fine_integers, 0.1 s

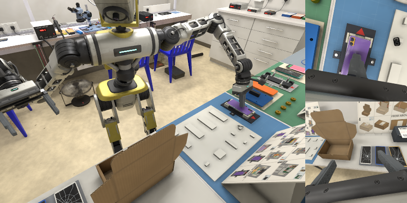R 288 -357 250, 78 36 -52, 45 -89 5, 110. L 339 532 44, 31 6 -95, 20 -98 1, 0. Base. Camera 766 -195 609, -71 33 -62, 42 91 0
28761,-35733,25035,-25098,-6334,-14347,11000,33930,53153,4414,-30610,-3051,-4937,0,0,0,0

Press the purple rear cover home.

28748,-35751,25021,-25093,-6335,-14353,11000,33929,53153,5414,-30607,-3020,-4952,23,-8,-2,0
